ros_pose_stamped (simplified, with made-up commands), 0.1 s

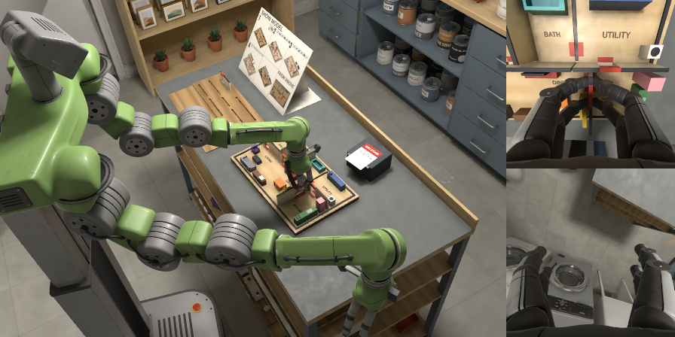R 624 -466 298, 0 0 -100, 76 64 0, 126, tips 18 -74 147, 18 74 147, -18 74 147, -18 -74 147. L 628 138 77, 3 0 -100, 31 -95 1, 0, tips 19 8 146, 18 -8 146, -18 -8 146, -18 9 146. Base. Camera 349 -935 1353, 8 68 -73, 97 -22 -10
right_pose: {position: {x: 0.6237, y: -0.4658, z: 0.2983}, orientation: {x: -0.422, y: -0.907, z: -0.002, w: 0.000}}
right_gripper: {position: 0.1261}
right_thumb: {thumb_x: 0.0184, thumb_y: -0.0738, thumb_z: 0.1467}
right_index: {index_x: 0.0184, index_y: 0.0737, index_z: 0.1467}
right_middle: {middle_x: -0.0184, middle_y: 0.0737, middle_z: 0.1467}
right_ring: {ring_x: -0.0184, ring_y: -0.0737, ring_z: 0.1467}
left_pose: {position: {x: 0.6284, y: 0.1377, z: 0.0771}, orientation: {x: 0.988, y: 0.155, z: 0.017, w: 0.000}}
left_gripper: {position: 0.0003}
left_thumb: {thumb_x: 0.0193, thumb_y: 0.0079, thumb_z: 0.1460}
left_index: {index_x: 0.0184, index_y: -0.0084, index_z: 0.1461}
left_middle: {middle_x: -0.0184, middle_y: -0.0078, middle_z: 0.1463}
left_ring: {ring_x: -0.0184, ring_y: 0.0086, ring_z: 0.1460}
base: {forward: 0.0000, left: 0.0000, turn_left: 0.000}

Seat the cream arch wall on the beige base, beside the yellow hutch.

right_pose: {position: {x: 0.6242, y: -0.4657, z: 0.2981}, orientation: {x: -0.422, y: -0.907, z: -0.002, w: 0.000}}
left_pose: {position: {x: 0.6274, y: 0.1375, z: 0.0752}, orientation: {x: 0.988, y: 0.155, z: 0.016, w: 0.001}}
left_gripper: {position: 0.0000}
left_thumb: {thumb_x: 0.0196, thumb_y: -0.0060, thumb_z: 0.1391}
left_index: {index_x: 0.0174, index_y: 0.0097, index_z: 0.1370}
left_middle: {middle_x: -0.0194, middle_y: 0.0102, middle_z: 0.1383}
left_ring: {ring_x: -0.0194, ring_y: -0.0112, ring_z: 0.1362}
base: {forward: 0.0001, left: 0.0000, turn_left: 0.000}
